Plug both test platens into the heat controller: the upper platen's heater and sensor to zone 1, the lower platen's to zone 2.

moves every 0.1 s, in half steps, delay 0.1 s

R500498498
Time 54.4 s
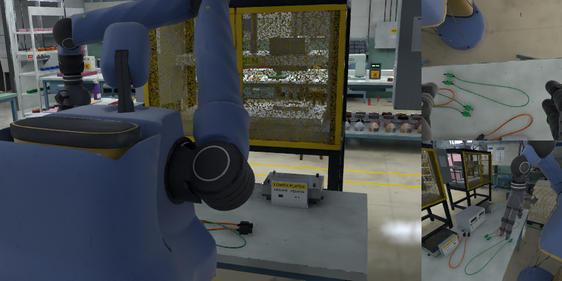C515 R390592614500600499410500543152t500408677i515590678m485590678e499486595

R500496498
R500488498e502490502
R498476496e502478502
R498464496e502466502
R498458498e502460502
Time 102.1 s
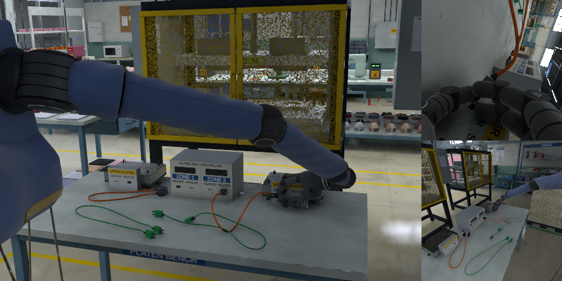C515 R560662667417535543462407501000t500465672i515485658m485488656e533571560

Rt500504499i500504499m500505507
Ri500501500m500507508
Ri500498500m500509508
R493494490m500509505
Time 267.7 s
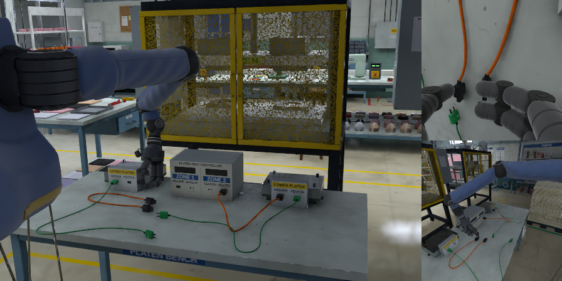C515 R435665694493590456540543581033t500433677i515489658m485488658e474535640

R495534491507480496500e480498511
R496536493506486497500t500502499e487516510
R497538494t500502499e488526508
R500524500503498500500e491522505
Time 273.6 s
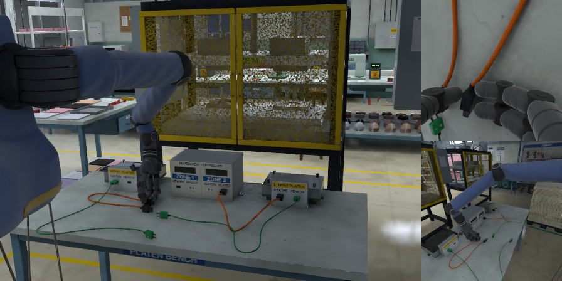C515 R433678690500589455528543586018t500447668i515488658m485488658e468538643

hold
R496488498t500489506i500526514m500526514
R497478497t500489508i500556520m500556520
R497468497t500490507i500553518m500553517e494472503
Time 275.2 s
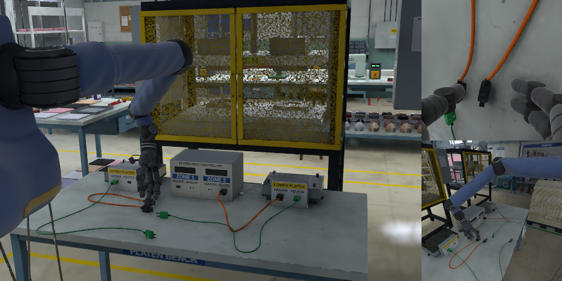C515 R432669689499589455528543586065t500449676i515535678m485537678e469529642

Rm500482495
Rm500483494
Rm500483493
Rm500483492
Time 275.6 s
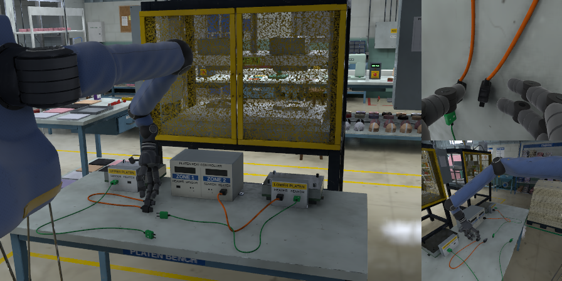C515 R432669689500589455528543586054t500449677i515533680m485519674e469529642

Rm500484491
Rm500485492
Rm500487492
Rm500491495
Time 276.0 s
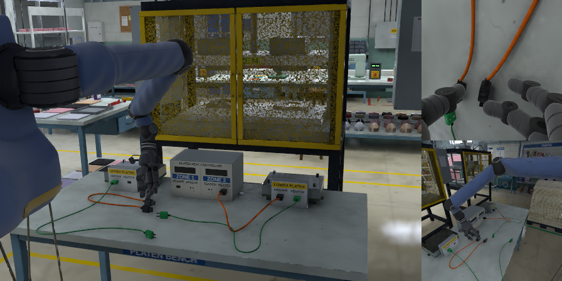C515 R432669689499589455528543586043t500449677i515532680m485497663e469529642

hold
Ri500490498
Ri500481495
Ri500481495
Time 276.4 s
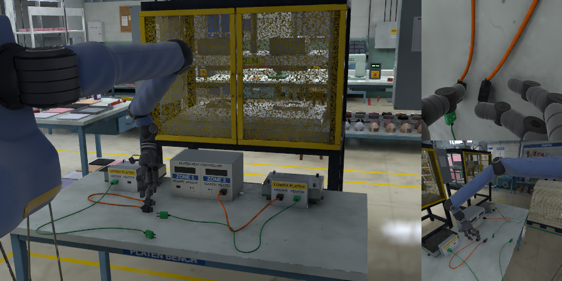C515 R432669689500589455528543586038t500449677i515531680m485488658e469529642

Ri500482494
Ri500483492
Ri500483492
Ri500484491
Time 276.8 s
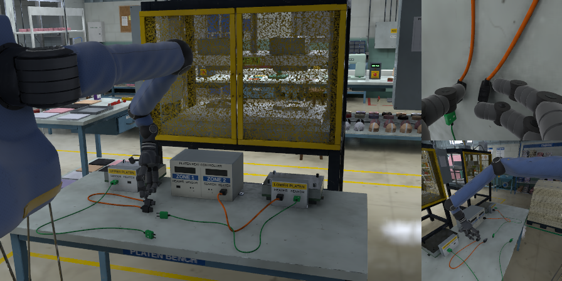C515 R432669689499589455528543586026t500449677i515508672m485488658e469529642

Ri500487491
Ri500491493
Ri500494494
Ri500497496
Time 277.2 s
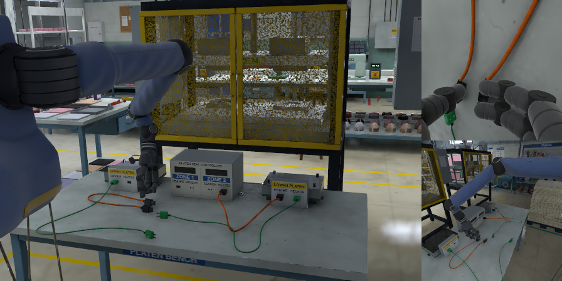C515 R432669689500589455528543586017t500450677i515491662m485488658e469529642

hold
hold
R504502502503510500500
R508508506504518499500
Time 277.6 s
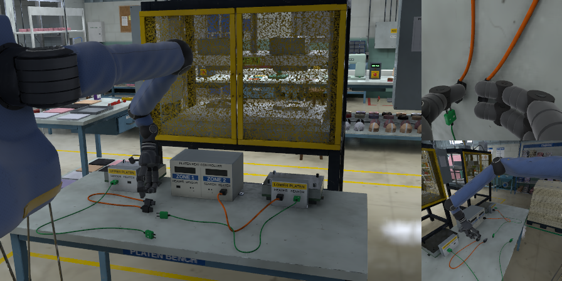C515 R432669689499589455528543586016t500449677i515488658m485488658e469529642

R510516505504518499500
R506520503504514499500
R503526500501510499500
R499528499
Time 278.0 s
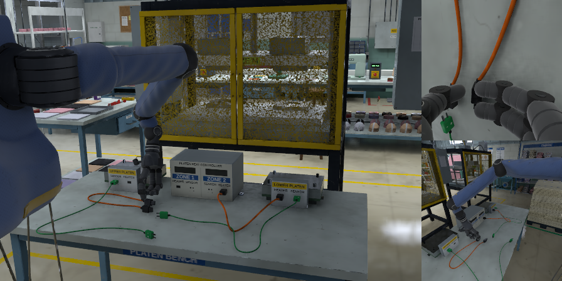C515 R434673690495591458538540583016t500449677i515488658m485488658e473533640

R493520493499500501500
R492510488497500503500
R491502484496500501500
R491498484
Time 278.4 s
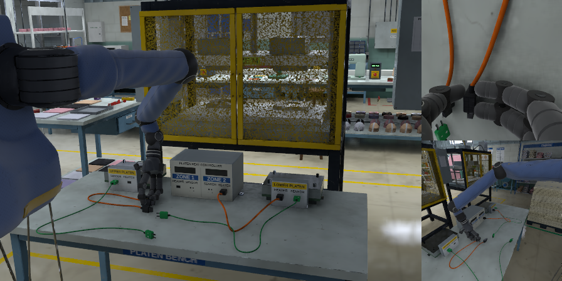C515 R434677689494590457540542582016t500449677i515488658m485488658e473537640

R492496488
hold
hold
hold
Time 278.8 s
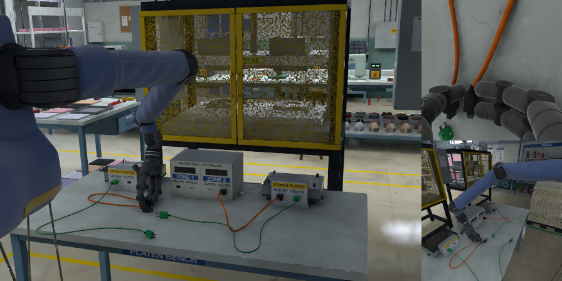C515 R433677687494589456539543581016t500449677i515488658m485488658e473537640

hold
hold
hold
Rt500498500
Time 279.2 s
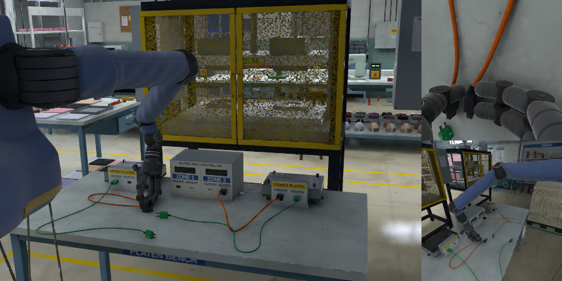C515 R433677687494589456539543581016t500449677i515488658m485488658e473537640

Rt500504499
hold
hold
Rt500503499
Rt500501498
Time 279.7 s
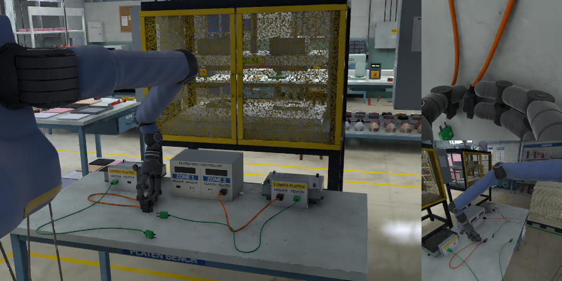C515 R433677687494589456539543581013t500452676i515488658m485488658e473537640

Rt500498498
Rt500496498
Rt500497497m500499499
Rt500504498
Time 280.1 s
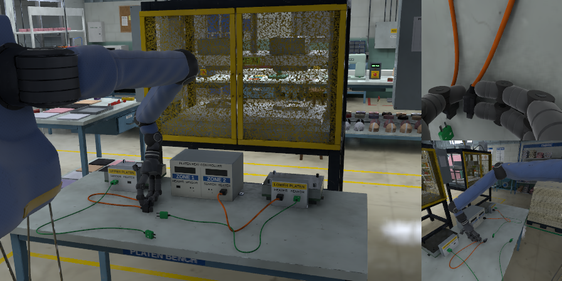C515 R433677687494589456539543581015t500450674i515488658m485488658e473537640

Rt500509499
Rt500511498m500500501
Rt500513498i500498498m500496495
Rt500515498m500494493
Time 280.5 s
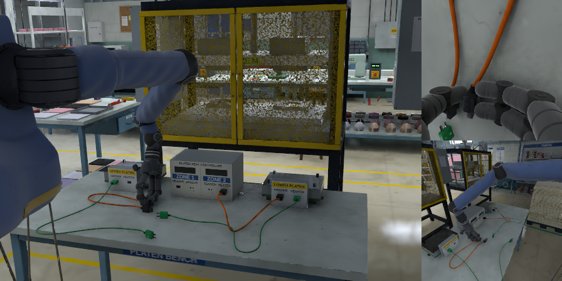C515 R433677687494589456539543581012t500454672i515488658m485489658e473537640

Rt500517497m500492491
Rt500518497i500498498m500489489
Rt500518497m500487488
Rt500519497
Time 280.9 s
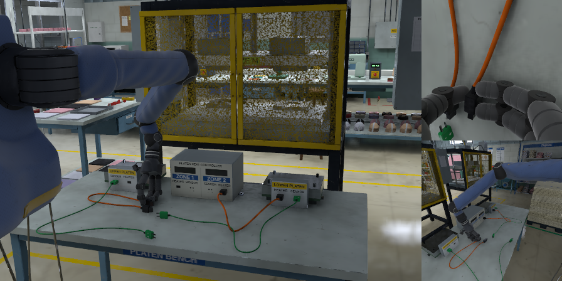C515 R433677687494589456539543581010t500456673i515489658m485489656e473537640

hold
hold
hold
hold
